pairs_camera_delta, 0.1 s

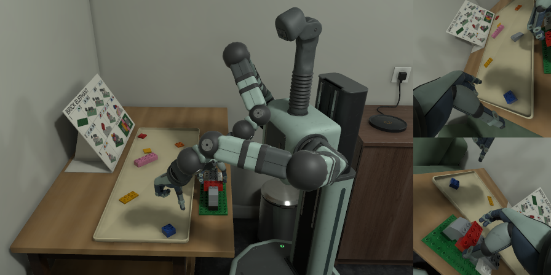R 20 142 1223, 0 89 46, -100 0 1, 64, tips 12 -1 105, 20 75 106, 5 75 105, -8 35 51. L -106 179 1052, 0 88 48, 77 31 -56, 59, tips 12 11 103, 13 -86 105, 5 -37 63, -8 -34 56. Base. Camera 1586, 0 -88 -48

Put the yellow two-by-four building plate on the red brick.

R: position x=-7 y=-17 z=-2 rotation rx=-0.1 ry=-3.4 rz=-1.7 grip=-12 thumb thumb_x=+0 thumb_y=+9 thumb_z=+0 index index_x=+0 index_y=-4 index_z=+0 middle middle_x=+0 middle_y=-5 middle_z=+1 ring ring_x=+0 ring_y=+0 ring_z=+5 | L: position x=-11 y=-6 z=+11 grip=+1 thumb thumb_x=+0 thumb_y=+0 thumb_z=+0 index index_x=+0 index_y=-3 index_z=-1 middle middle_x=+0 middle_y=+0 middle_z=+0 ring ring_x=+0 ring_y=+0 ring_z=+0 | base forward=+0 left=+0 turn_left=+0.0
